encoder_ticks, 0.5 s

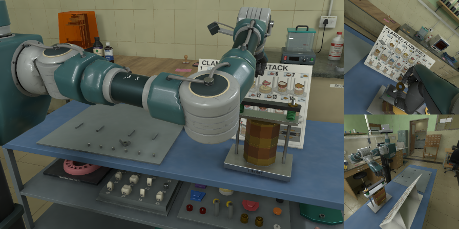R joints 105 105 -86 102 93 -72 2, 398 -524 1113, 0 7 -100, 100 -8 -1, 10, tips 18 29 107, 18 63 108, 6 45 63, -11 43 56, -22 42 51. Torso joints 726. Base. Camera -450 -585 1397, 86 29 -41, 31 -95 -2
3238,3247,1067,3205,3101,1233,2071,10,18,29,107,18,63,108,6,45,63,-11,43,56,-22,42,51,726,0,0,2048

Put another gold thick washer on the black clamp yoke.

3228,3258,1046,3197,3118,1268,2066,0,18,41,101,21,51,102,6,45,63,-11,43,56,-22,42,51,726,0,0,2048
